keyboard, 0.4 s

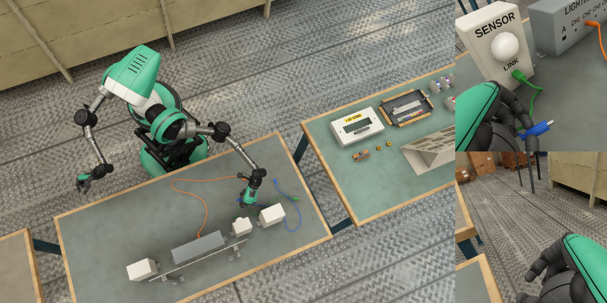R -813 1847 498, -31 71 -63, -91 -3 41, 6, tips 15 32 125, 16 62 125, 6 44 74, -10 40 66, -21 39 59. L 54 1907 458, -42 91 0, 2 1 100, 1, tips 17 -35 106, 18 -57 108, 6 -45 64, -10 -43 57, -22 -41 52. Base. Camera 1948, -1 93 37, 100 1 0

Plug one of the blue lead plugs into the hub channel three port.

R> x1 L> a53 r20 s32 k9 q13 j4 x1
